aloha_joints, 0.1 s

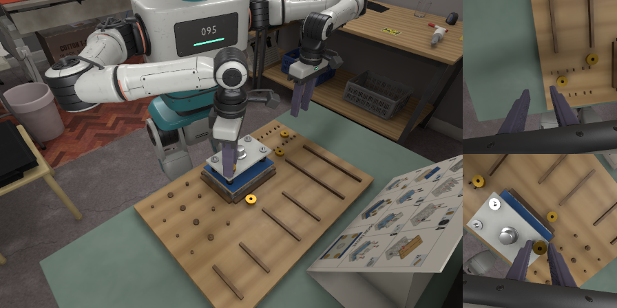R joints 97 30 -86 92 -84 97 -165, 481 -122 121, 0 0 -100, 74 -67 0, 33. L joints 105 56 -95 125 -79 91 -99, 359 212 103, 0 0 -100, 20 -98 0, 42. Torso joints 332. Base. Camera 890 -369 619, -62 38 -69, 51 86 1
[1.829, 0.971, -1.662, 2.189, -1.383, 1.586, -1.722, 0.33, 1.687, 0.521, -1.498, 1.606, -1.464, 1.694, -2.882, 0.26, 0.332, 0.000, 0.000, 0.000]

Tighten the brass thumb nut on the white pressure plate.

[1.829, 0.971, -1.661, 2.190, -1.383, 1.586, -1.722, 0.33, 1.688, 0.521, -1.498, 1.606, -1.464, 1.694, -2.880, 0.17, 0.332, 0.000, 0.000, 0.000]
